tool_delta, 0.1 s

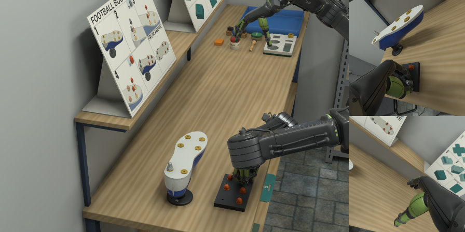R 273 713 1781, 0 100 0, -92 0 39, 96, tips 15 -12 123, 21 106 124, 4 106 125, -13 107 122, -28 104 102. L 229 1045 1426, 0 100 0, 97 0 23, 14, tips 15 -31 125, 24 -60 125, 6 -59 125, -10 -40 66, -21 -39 59. Base. Camera 1074, 0 49 87, 100 0 0

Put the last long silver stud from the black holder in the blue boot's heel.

R500500500 L500499501500500500486t500496500i500505500m500505500l500500500 B500500500
